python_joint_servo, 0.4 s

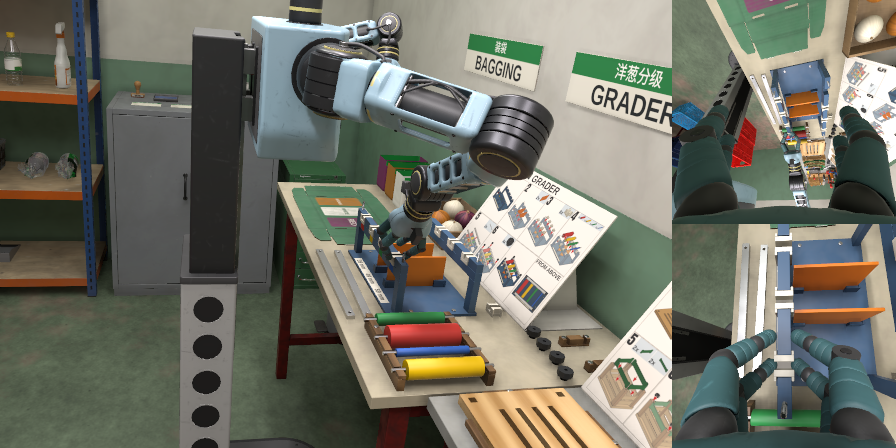R joints 85 43 -125 129 62 -30 92, 283 -19 134, -5 55 -83, 100 2 -4, 14, tips 19 -15 131, 19 15 131, -19 16 131, -19 -16 131. L joints 139 101 -123 115 -67 104 11, 334 369 360, -8 -38 -92, 98 -21 0, 112, tips 19 66 131, 19 -66 131, -19 -66 131, -19 66 131. Torso joints 813. Base. Camera -126 -1148 620, 22 91 -35, 98 -20 10
right.servo_j([1.485, 0.757, -2.185, 2.247, 1.082, -0.525, 1.607])
right.gripper.move(0.014)
right.move_thumb(0.019, -0.015, 0.131)
right.move_index(0.019, 0.015, 0.131)
right.move_middle(-0.019, 0.016, 0.131)
right.move_ring(-0.019, -0.016, 0.131)
left.servo_j([2.427, 1.757, -2.140, 2.009, -1.168, 1.820, 0.200])
left.gripper.move(0.112)
left.move_thumb(0.019, 0.066, 0.131)
left.move_index(0.019, -0.066, 0.131)
left.move_middle(-0.019, -0.066, 0.131)
left.move_ring(-0.019, 0.066, 0.131)
torso.move(0.813)
base.move(0.000, 0.000, 0.000)

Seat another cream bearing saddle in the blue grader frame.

right.servo_j([1.479, 0.757, -2.184, 2.246, 1.070, -0.526, 1.613])
right.gripper.move(0.029)
right.move_thumb(0.019, -0.027, 0.131)
right.move_index(0.019, 0.027, 0.131)
right.move_middle(-0.019, 0.015, 0.128)
right.move_ring(-0.019, -0.017, 0.128)
